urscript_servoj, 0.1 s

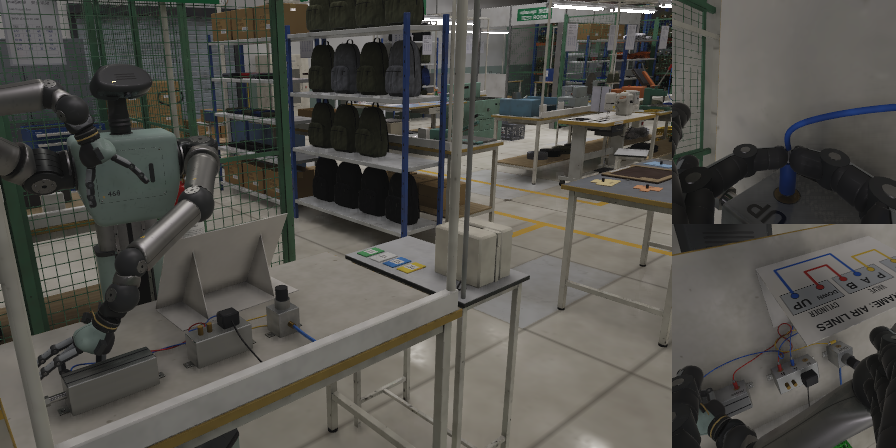R joints 139 47 -84 140 -60 47 118, 286 -64 420, 0 35 -94, 0 94 35, 126, tips 0 -75 145, 23 74 147, 0 74 147, -23 74 147. L joints 77 -14 -102 42 -47 23 68, 550 -261 40, -12 -59 -80, -15 81 -57, 0, tips 0 13 130, 23 -78 145, 0 -5 132, -23 -78 145. Torso joints 739. Base. Camera 1862 -258 754, -84 47 -29, 49 87 -2
servoj([2.4173, 0.8145, -1.4584, 2.4356, -1.0511, 0.8271, 2.0625]) # right
rq_move(0) # right
set_thumb([0.000, -0.075, 0.145]) # right
set_index([0.023, 0.074, 0.147]) # right
set_middle([0.000, 0.074, 0.147]) # right
set_ring([-0.023, 0.074, 0.147]) # right
servoj([1.3364, -0.2448, -1.7745, 0.7308, -0.8223, 0.3987, 1.1918]) # left
rq_move(254) # left
set_thumb([0.000, 0.013, 0.130]) # left
set_index([0.023, -0.078, 0.145]) # left
set_middle([0.000, -0.005, 0.132]) # left
set_ring([-0.023, -0.078, 0.145]) # left
set_torso([0.739])
set_base([0.000, 0.000, 0.0000])

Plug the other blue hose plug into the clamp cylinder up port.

servoj([2.4142, 0.8119, -1.4643, 2.4296, -1.0540, 0.8239, 2.0539]) # right
servoj([1.3433, -0.2708, -1.8013, 0.6468, -0.8183, 0.4469, 1.1711]) # left
rq_move(255) # left
set_thumb([0.000, 0.000, 0.122]) # left
set_middle([0.000, 0.014, 0.118]) # left
set_ring([-0.023, -0.077, 0.145]) # left
